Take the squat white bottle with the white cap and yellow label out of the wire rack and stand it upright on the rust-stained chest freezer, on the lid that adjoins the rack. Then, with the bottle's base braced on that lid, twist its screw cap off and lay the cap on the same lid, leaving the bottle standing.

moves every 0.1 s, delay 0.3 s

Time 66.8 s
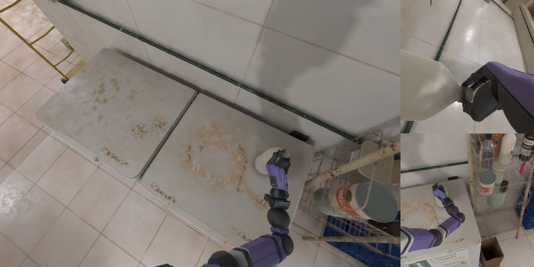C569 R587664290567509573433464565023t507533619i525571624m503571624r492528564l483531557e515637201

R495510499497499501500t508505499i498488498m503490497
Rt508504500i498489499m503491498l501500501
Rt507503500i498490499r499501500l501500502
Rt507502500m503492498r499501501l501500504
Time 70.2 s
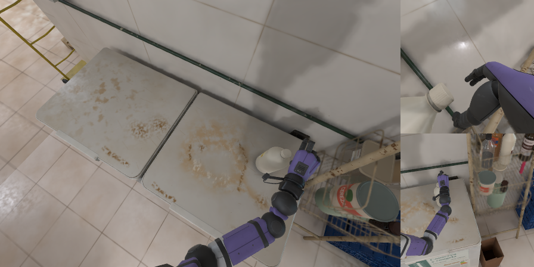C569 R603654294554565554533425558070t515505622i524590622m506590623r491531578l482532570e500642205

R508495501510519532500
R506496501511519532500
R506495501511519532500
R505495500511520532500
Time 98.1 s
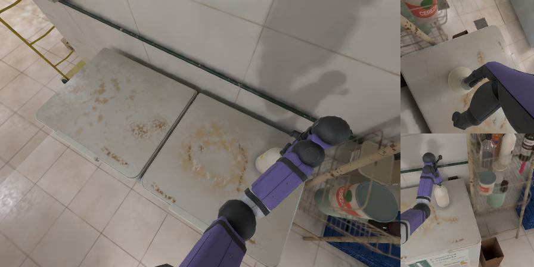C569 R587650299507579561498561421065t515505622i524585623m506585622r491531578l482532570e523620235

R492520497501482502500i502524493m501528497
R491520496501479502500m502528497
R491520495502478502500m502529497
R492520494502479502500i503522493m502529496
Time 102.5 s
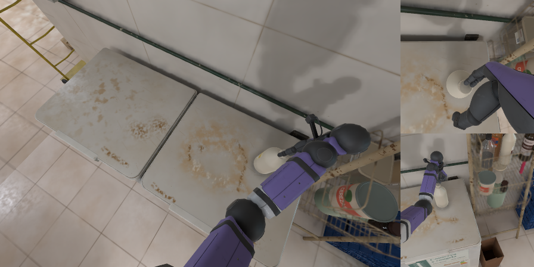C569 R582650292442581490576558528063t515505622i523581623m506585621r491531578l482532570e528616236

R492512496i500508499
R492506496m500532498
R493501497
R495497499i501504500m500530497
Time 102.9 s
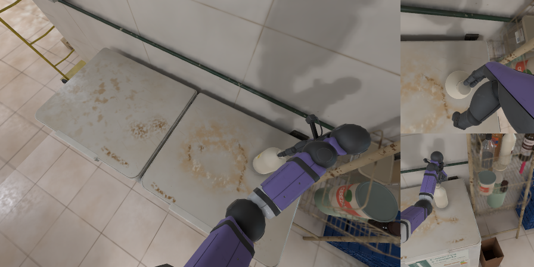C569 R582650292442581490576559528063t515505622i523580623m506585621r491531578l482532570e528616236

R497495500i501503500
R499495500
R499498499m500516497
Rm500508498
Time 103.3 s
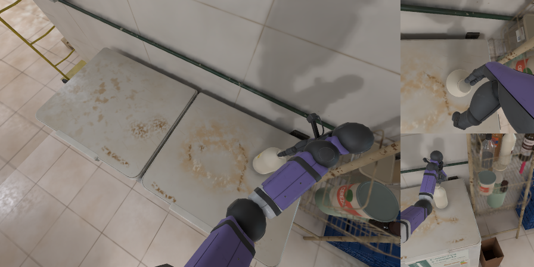C569 R581648291440579489575560528071t515505622i523588623m506594623r491531578l482532570e528615236

Rm500483503
Rm500477503
Rm500481502
Rm500490500
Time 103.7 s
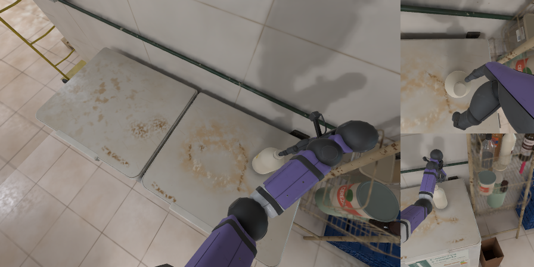C569 R580646291439578489574562527082t515505622i524589623m506615620r491531578l482532570e529614237

hold
hold
hold
hold
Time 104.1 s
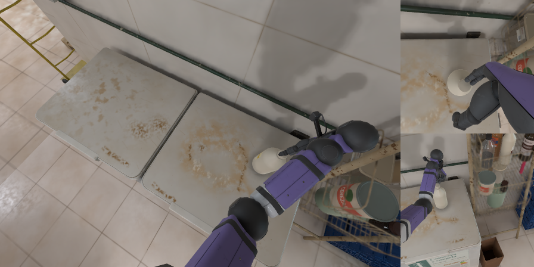C569 R580646291438578488573562527071t515505622i524590623m506592623r491531578l482532570e529614237

hold
hold
hold
hold
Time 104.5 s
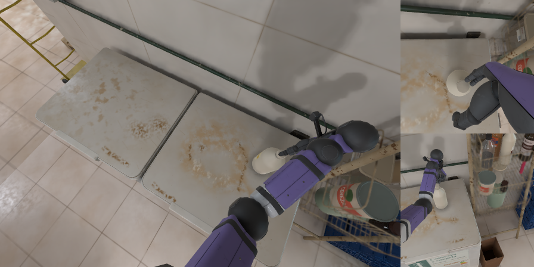C569 R580646291438578488573562527070t515505622i524590623m506590623r491531578l482532570e529614237

R500501501
R500501504502498499500
R500502508504496497500
R499504512505494495500
R499505515507492493500
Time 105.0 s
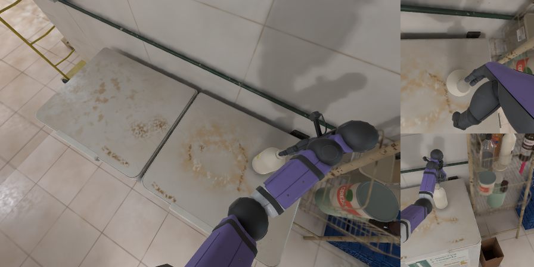C569 R580646291438578489573562528070t515505622i524590623m506590623r491531578l482532570e529614237

R500505519508490490500
R501505520509489487500
R501505520509488485500
R501505519508488483500
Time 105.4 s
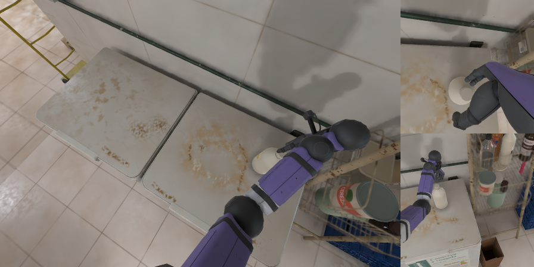C569 R580648297446583490575553540070t515505622i524590623m506590623r491531578l482532570e527616238

R502504517506488481500
R502504513504488479500e480512502
R502504508502489478500e479511502
R502503503499490477500
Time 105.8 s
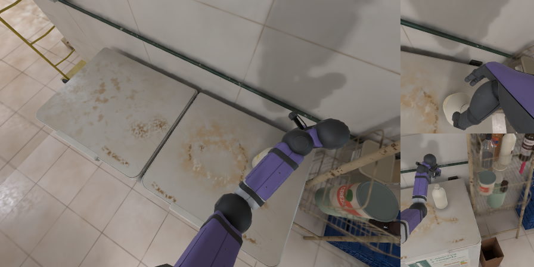C569 R582650305467594493576531557070t515505622i524590623m506590623r491531578l482532570e521619240

R502503497495491478500
R501502493493492479500
R499501489491494480500
R497501484489495482500
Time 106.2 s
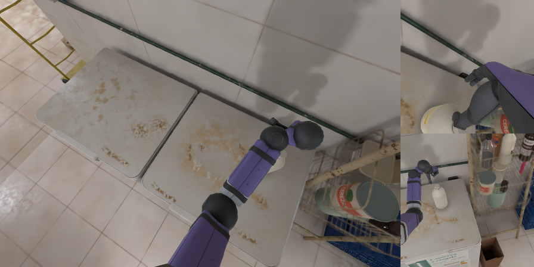C569 R584652307499600492572507569070t515505622i524590623m506590623r491531578l482532570e513624240

R496500483488496485500
R496501482488498488500
R495501483489499490500
R495501486491499492500
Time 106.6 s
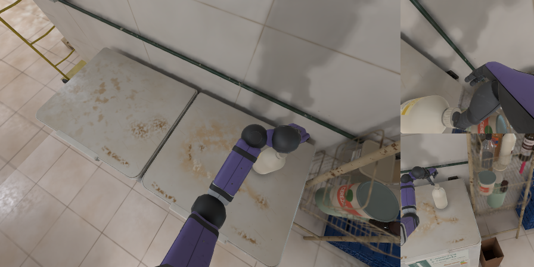C569 R584652302526595480566497575070t515505622i524590623m506590623r491531578l482532570e505628239

R496500489493499494500
R497500492495500497500
hold
hold
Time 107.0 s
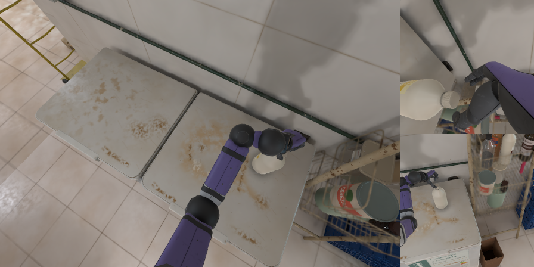C569 R583652295539587469565499576070t515505622i524590623m506590623r491531578l482532570e501630238

hold
R499504500500499500500t500503500i500497500m500496500
R498509500i500493500m500495500
R498514499t500503500m500495500
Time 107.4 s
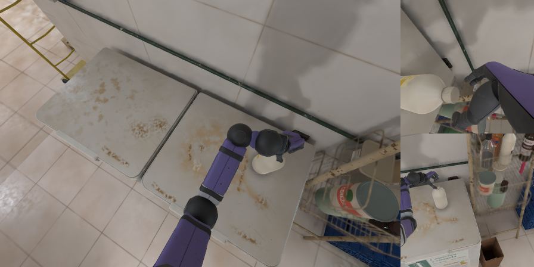C569 R582652293540585466565500576070t515505622i524590623m506590623r491531578l482532570e500630238

R498515500t500506500i500493500m500495500
R499515500t500508500m500495500
R499511500t500502500m500495500
R500505500t500501500
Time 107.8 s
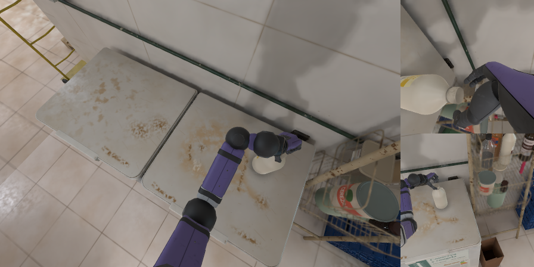C569 R582657293540585466564500577059t515509622i524582623m506584623r491531578l482532570e498632236

R500502500t500501500
Rm501500500
Rt501506499i500496500m500497500r500500499
Rt500503499i500495500m500496500
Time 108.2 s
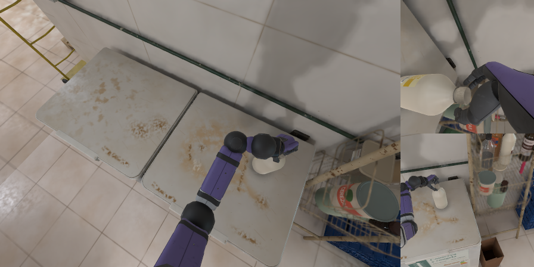C569 R581659293541585466564500577051t515513622i524579623m506580623r491531578l482532570e498633234

Rt500510500i500488500m500489500
Rt500509500i500489500m500489500
Ri500495500m500493500
Rt500497500i500502500m500498500
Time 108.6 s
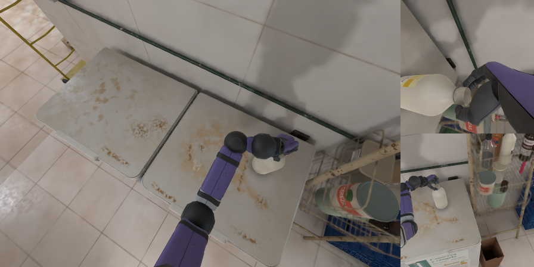C569 R581659293541585466564500577043t515518621i524575623m506576623r491531578l482532570e498633234

Rt500502499i499499499r500500498l501500500
Ri499498500r500499496l501500498
Ri500497500m500498499l501500497
Rr500499496
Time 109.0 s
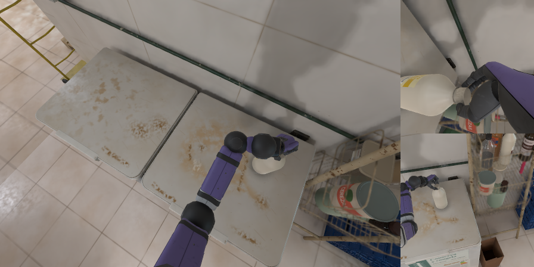C569 R581659293541585466564500577033t515521622i524570623m506569623r491531578l482532570e498633234

Rr500499496
Rl500500499
Rt500504499m500497499
R499502499t500507499i499496499m500496499r500499496l501500498
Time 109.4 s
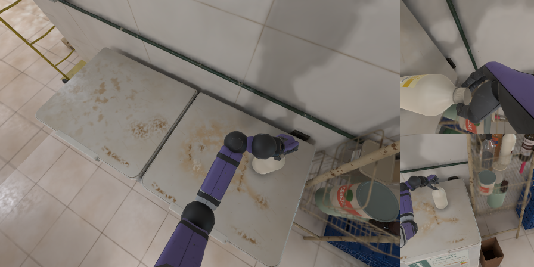C569 R581659293541585466564500577032t515522622i524569623m506569623r491530575l483532566e498633234

R499503499t501508499r500499496l501500497
Ri499495500m500495499r500499496l501500496
Rt501508498i499494499r500499496l501500496
Rt501509498m500494498r500499496l501500497
Rr500500496l501500497
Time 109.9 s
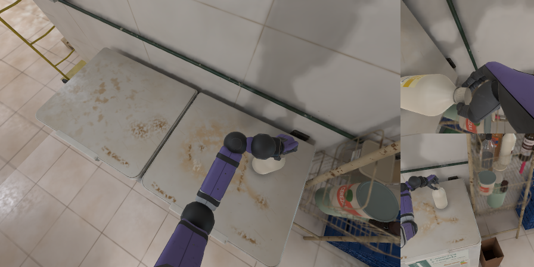C569 R581660293541585466564500577031t515523622i524568623m506569623r492529570l483531562e497634234

R500503499t502512497i500493499m500493498
R500504498t502519495i499489498m499490497r500500497
R499505498t503521493m499489496r500500497
R499506498t503523493i498488497m500488496
R499505498499500500500m500488496
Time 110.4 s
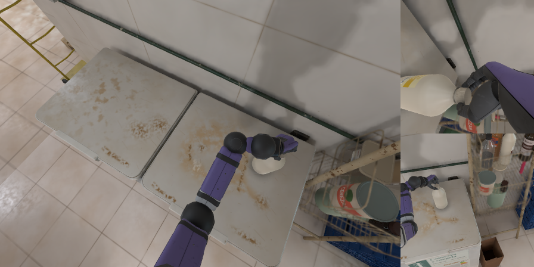C569 R581660293541585466564500577030t515523622i524568623m506568623r492529566l483531558e497634234

Ri499488497
hold
hold
R499505498500497501500
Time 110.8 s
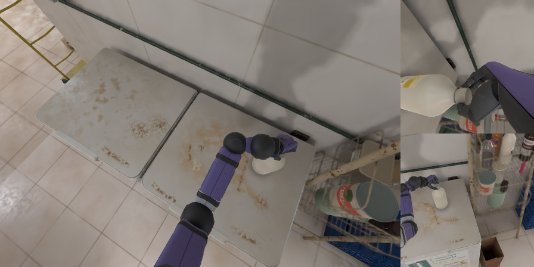C569 R581660293541585466564500577029t514524622i523567623m506567623r492528565l483531557e497634234

R499505497500494501500
R498504497500491500500
R498505497499488500500
R497505497499486501500
R497505497500485501500
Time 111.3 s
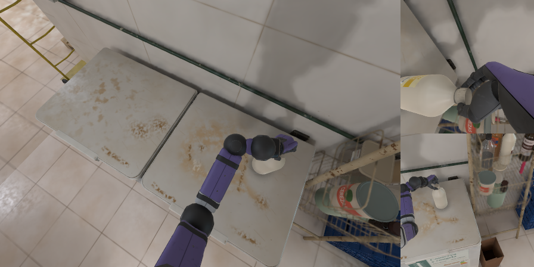C569 R581660293542585468561499579029t514524622i524567623m506567623r492528565l483531557e497635232

R497505497500485501500
R497504496500485501500
R497505497500486501500
R497505497499487501500
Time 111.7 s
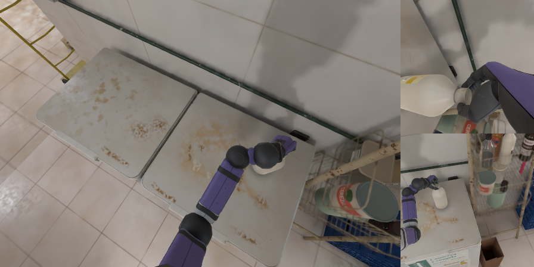C569 R581660293548584476546499589029t514524622i524567623m506567623r492528565l483531557e496638225

R497505498499489501500t505523493
R498506497500491501500
hold
hold
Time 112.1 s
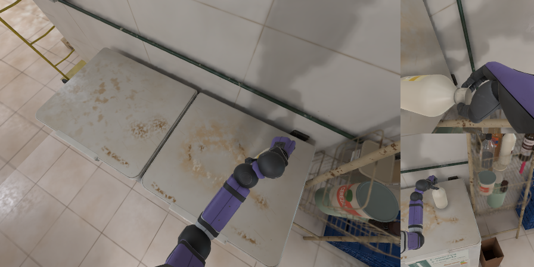C569 R582660293552584485528499596029t514524622i524567623m506567623r492528565l483531557e495641217

hold
hold
hold
hold
